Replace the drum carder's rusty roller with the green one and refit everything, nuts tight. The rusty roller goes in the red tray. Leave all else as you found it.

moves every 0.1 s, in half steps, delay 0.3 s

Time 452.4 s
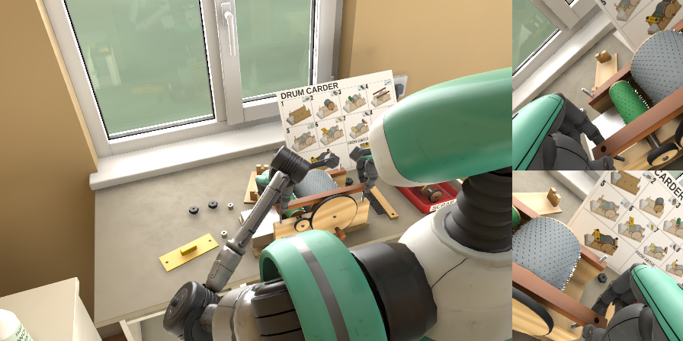C537 R560664450500600500473500596004t516535624i515562625m507545563r490543555l478542551e652619408 L507665435500600500527500404005t516468624i516441626m507455563r490457556l478459551e464654352

R498498499 L502498501
R498494499 L500494500
R498490499 L500492500
R498488499 L502490501
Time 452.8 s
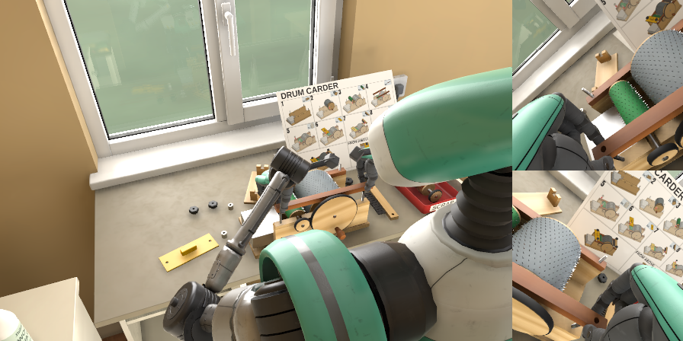C537 R560664450500600500473500596004t516535624i515562625m507545563r490543555l478542551e652619408 L507664435500600500527500404005t516468624i516441626m507455563r490457556l478459551e464654352

R500486500 L502490499
R500486500 L502490499
R498490499 L502492501
R498494499
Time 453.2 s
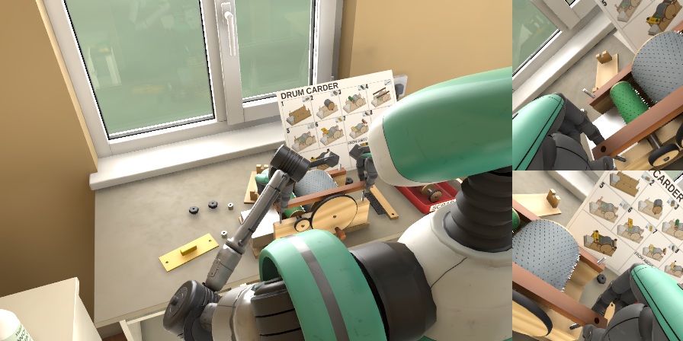C537 R560662450500600500473500596004t515535624i515562625m507545563r490543555l478542551e652618408 L507663435500600500527500404005t516468624i516441626m507455563r490457556l478459551e464654353

hold
hold
hold
R501502498 L502500501
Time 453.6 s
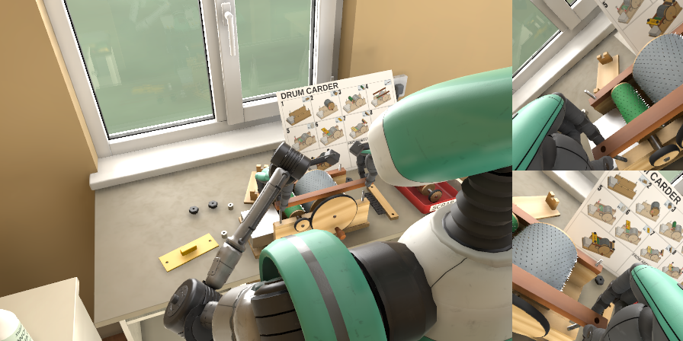C537 R560660450500600500473500596004t515535624i515562625m507545563r490543555l478542551e652618408 L507662435500600500527500404005t516468624i516441626m507455563r490457556l478459551e464653353

R501506498 L502502499
R500508500 L501504498
R500508500 L501506498
R498510499500498500500 L502508501
R500510500 L502510501500498500500
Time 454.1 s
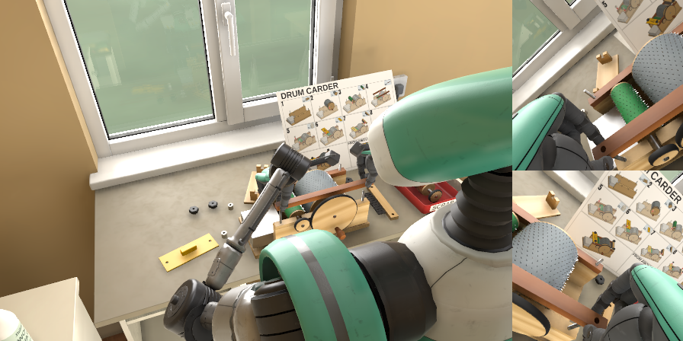C537 R560661450500600500473500596004t515535624i515562625m507545563r490543555l478542551e652618408 L507663435500600500527500404005t516468624i516441626m507455563r490457556l478459551e464654353

R500510500 L502510501
R500510500 L501510498
R498510499 L501512498
R500496500 L500498500
